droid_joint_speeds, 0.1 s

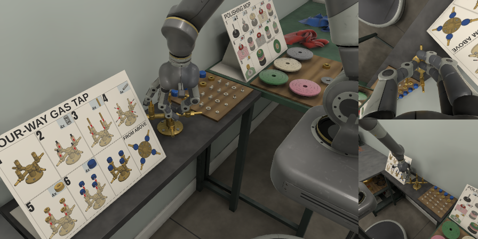R joints 3 18 12 126 -28 36 -24, 513 36 150, 13 -8 -99, 78 63 5, 0, tips 0 -12 175, 30 4 176, 0 10 178, -30 95 177. Torso joints 755. Base. Camera 8 666 727, 49 -62 -61, -79 -62 0

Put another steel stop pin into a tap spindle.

[-0.09, 0.09, -0.05, -0.07, 0.01, -0.09, 0.27, 1.00, 0.000, 0.000, 0.000, 0.000, 0.000, 0.000, 0.000, 0.000, 0.000, 0.000, 0.000, 0.000, 0.000, 0.000, 0.000, 0.00]
